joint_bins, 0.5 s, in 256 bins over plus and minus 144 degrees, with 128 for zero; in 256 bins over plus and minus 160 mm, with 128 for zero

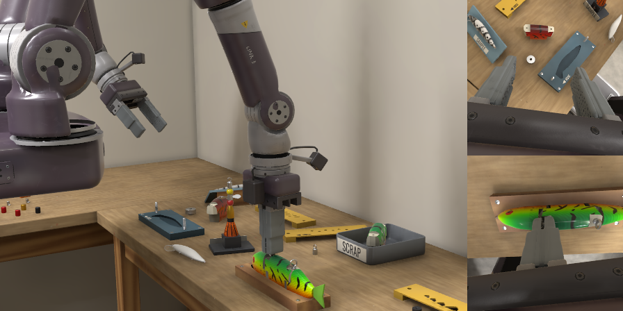R joints 1 15 65 79 0 21 168, 397 -196 71, 1 0 -100, 18 -98 0, 2. L joints 53 38 8 114 56 54 24, 371 353 200, 41 -57 -71, -82 -58 -1, 71. Torso joints 845. Base. Camera -142 -1259 446, 40 90 -18, 91 -41 -3

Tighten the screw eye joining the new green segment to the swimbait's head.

128 128 128 128 128 128 123 60 128 128 128 128 128 128 128 193 128 128 128 128
